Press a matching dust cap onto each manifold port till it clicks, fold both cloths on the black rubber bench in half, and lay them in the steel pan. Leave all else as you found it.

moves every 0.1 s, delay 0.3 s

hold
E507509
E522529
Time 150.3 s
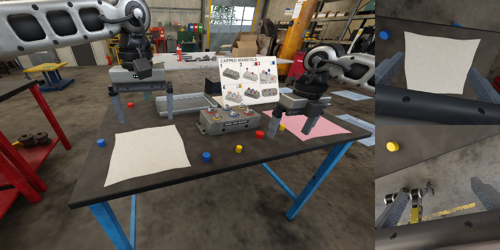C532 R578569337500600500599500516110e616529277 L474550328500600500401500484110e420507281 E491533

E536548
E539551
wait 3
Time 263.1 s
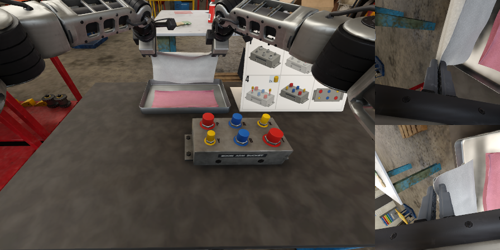C545 R527553402499572569500569428007e563520301 L467553402499572569500569428003e433516300 E500545

hold
R500509493499500500500 L500508493499500500500
R500517486498500500500 L500517486498500500500
R501522482497500500500 L500522483497500500500
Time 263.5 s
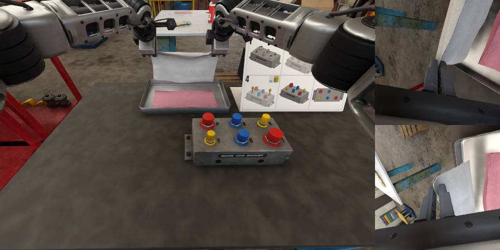C545 R527553402499572569500569428007e563520301 L467553402499572569500569428003e433516300 E500545

R501522482496500500500 L500523482496500500500
R501524480496500500500 L500524480496500500500
R500525479495500500500 L499525479495500500500
R500526478494500500500 L500526479494500499500
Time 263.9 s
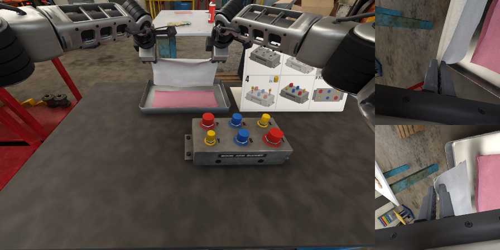C545 R527560396499574567501567426007e570522300 L467560396499574567500567426003e427518299 E500545

R500527479494500500500 L500527479494500500500
R500527478494500499500 L500527478494500500500e491502497
R500526478494500499500e509504498 L501526478494500500500e492504497
R500526478494500500500e508504498 L500525478494500500500e493504498
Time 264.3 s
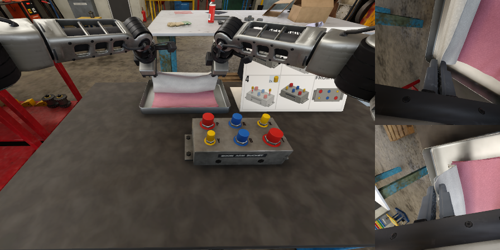C545 R527571387499579562500562421007e576525299 L467571387500579561501561421003e421520298 E500545

R501526479494500500500 L500526478494500500500e494506499
R500524480495500500500 L500524480495500500500
R500520483495500500505 L500520483496500500510
R500511489 L500511489497500500500
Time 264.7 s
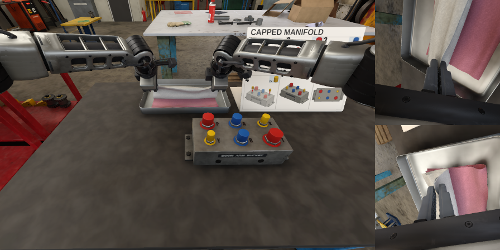C545 R527581379500583556501556417007e579526299 L467581379499583555501555417003e419521297 E500545

R500502495499500500511 L500503494498500500517
R500498496 L500499496
R500497496 L500497496
R500496495 L500496496
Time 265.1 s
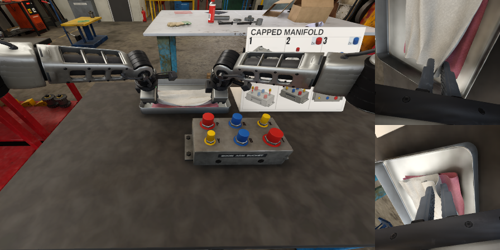C545 R527589372500587550501550413023e581529298 L467589371499587550501550413024e416523296 E500545

R500493494 L500493494
R500485490498500500500 L501485490498500500500
R500477484495500500500 L501476484495500500500
R500468476491500500500 L500467476491500500500
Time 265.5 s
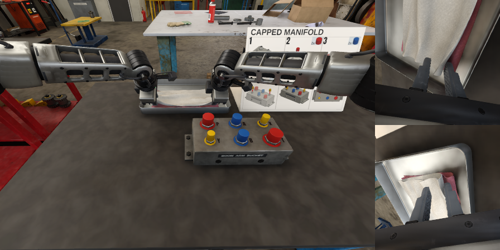C545 R527588370500587550501550413024e582528297 L467588370499587550501550413024e415522296 E500545

R501462469487500500500 L500461469488500500500
R501460464485500500500 L500460464485500500500
R503462461484500500540 L498463461484500500540
R512468458485500500540 L491469459485500500540
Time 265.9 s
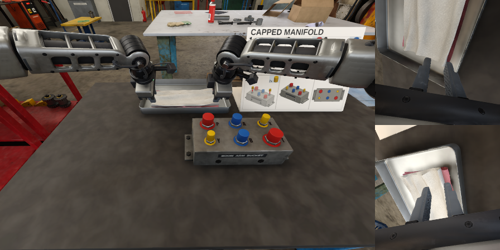C545 R527576362500591542501542409024e586521295 L467576361499591542501542409024e412515293 E500545

R521475457487500500540 L483475457487500500540
R529483458490500500526 L476483458490500500531
R534489459491501499500 L472489459492500500500e471494476
R536492459492501499500 L470492460492500500500
